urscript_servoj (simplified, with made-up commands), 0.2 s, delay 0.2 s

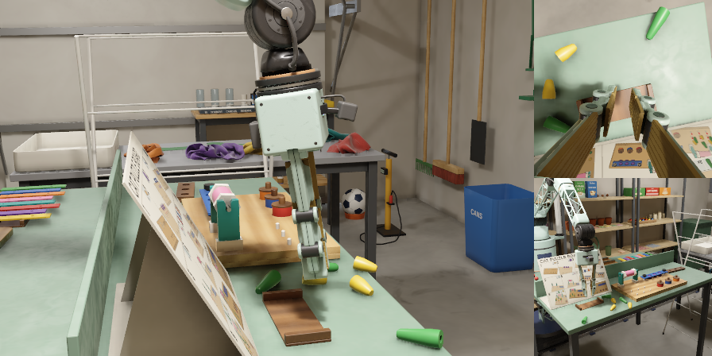R joints 3 57 77 -4 39 -161, 1013 -63 99, 13 -5 -99, -34 -94 0, 24. Torso joints 228. Base. Camera 793 -898 396, 18 96 -20, 98 -18 -2
servoj([0.0504, 0.9907, 1.3388, -0.0633, 0.6817, -2.8028])
rq_move(221)
set_torso([0.228])
set_base([0.000, 0.000, 0.0000])

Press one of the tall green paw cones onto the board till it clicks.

servoj([0.0378, 0.9879, 1.3551, -0.1558, 0.6303, -2.6678])
rq_move(192)
set_base([0.000, 0.000, -0.0001])
